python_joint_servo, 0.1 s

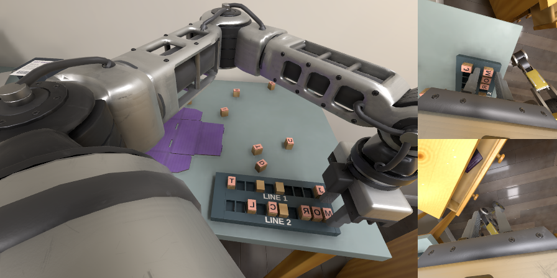R joints 93 98 -79 133 -81 101 -101, 270 -370 113, 0 0 -100, -68 -74 0, 34. L joints 90 28 -92 116 -90 88 44, 354 58 48, 0 0 -100, -69 -72 0, 34. Torso joints 310. Base. Head 54 46. Camera 87 65 384, 41 57 -72, 81 -58 0
right.servo_j([1.623, 1.702, -1.381, 2.317, -1.410, 1.755, -1.768])
right.gripper.move(0.034)
left.servo_j([1.577, 0.492, -1.602, 2.016, -1.575, 1.543, 0.763])
left.gripper.move(0.034)
torso.move(0.310)
base.move(0.000, 0.000, 0.000)
head.move(0.947, 0.799)

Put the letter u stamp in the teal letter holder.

right.servo_j([1.623, 1.701, -1.381, 2.317, -1.410, 1.755, -1.767])
left.servo_j([1.603, 0.548, -1.576, 2.006, -1.537, 1.569, 0.705])
